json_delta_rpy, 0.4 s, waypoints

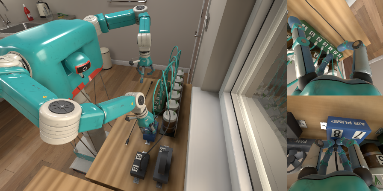R 525 -126 64, 34 3 -94, 59 77 24, 8, tips 0 -11 122, 13 0 123, 0 10 123, -9 0 123. L 406 184 187, 0 0 -100, -100 -2 0, 20, tips 0 17 112, 92 0 112, 0 -17 111, -93 0 111. Base. Camera 628 -539 672, -24 72 -66, 96 29 -4

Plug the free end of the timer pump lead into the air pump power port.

{"right": {"position": {"x": -2.8, "y": -0.1, "z": 3.0}, "grip": 0.17, "thumb": {"thumb_x": 0.0, "thumb_y": -7.5, "thumb_z": -0.7}, "index": {"index_x": 6.8, "index_y": 0.0, "index_z": -0.5}, "middle": {"middle_x": 0.0, "middle_y": 8.8, "middle_z": -0.5}, "ring": {"ring_x": -9.5, "ring_y": 0.0, "ring_z": -0.6}}, "left": {"position": {"x": 1.3, "y": -0.8, "z": -75.2}, "grip": 0.10, "thumb": {"thumb_x": 0.0, "thumb_y": -3.1, "thumb_z": -1.5}, "index": {"index_x": 3.9, "index_y": 0.0, "index_z": -3.9}, "middle": {"middle_x": 0.0, "middle_y": 5.4, "middle_z": -2.4}, "ring": {"ring_x": -3.0, "ring_y": 0.0, "ring_z": -2.9}}, "base": {"forward": 0.1, "left": 0.0, "turn_left": 0.0}}
